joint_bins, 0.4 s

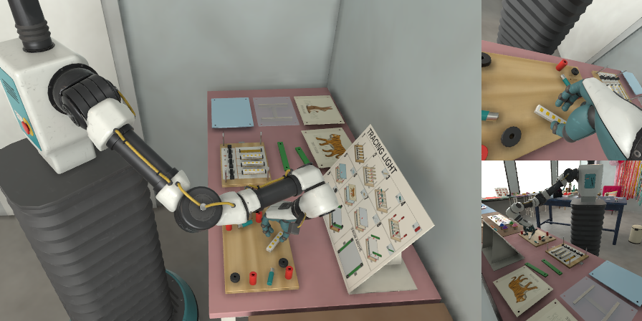R joints 12 52 72 86 -105 -110, 322 -487 49, 0 3 -100, -18 98 3, 26, tips 15 26 124, 24 67 125, 6 67 125, -10 40 66, -21 39 59. Torso joints 448. Base. Camera -260 -933 906, 55 56 -62, 72 -70 1

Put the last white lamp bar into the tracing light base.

132 119 118 115 130 119 69 128 128 128 128 128 128 128 128 128 128 128 128 128 128 128 128 128 128 128
